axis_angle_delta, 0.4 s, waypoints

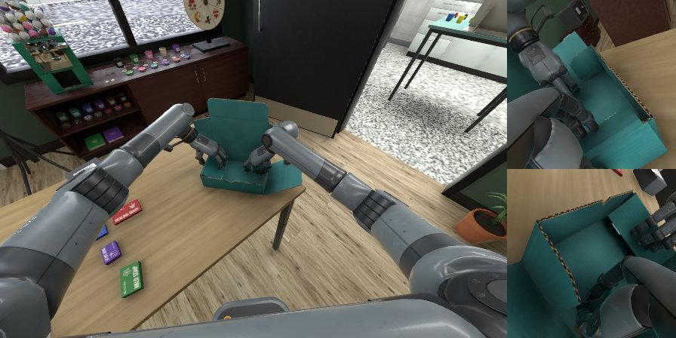R 621 -96 27, 14 -19 -97, 7 98 -19, 24, tips 26 44 120, 25 59 122, 6 111 122, -15 75 121. L 642 112 60, -1 -2 -100, 21 98 -2, 46, tips 17 -17 123, 26 -78 125, 6 -81 124, -15 -77 121. Base. Head -6 50. Camera 124 -8 642, 64 -6 -77, -10 -100 0

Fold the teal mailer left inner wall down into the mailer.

right position: -0.2 0.2 -0.8; rotation: -0.76 0.51 0.40 1.7; gripper: 0.9; thumb: -0.4 1.7 -0.8; index: -0.1 -1.1 -0.4; middle: 0.0 0.4 0.0; ring: 0.0 0.0 0.0
left position: 0.1 0.3 -1.8; rotation: 0.95 -0.23 0.19 4.0; gripper: 2.6; thumb: 0.0 -0.6 0.0; index: 0.0 0.4 0.0; middle: 0.0 0.4 0.0; ring: 0.0 0.2 0.0
base: 0.0 0.0 0.0
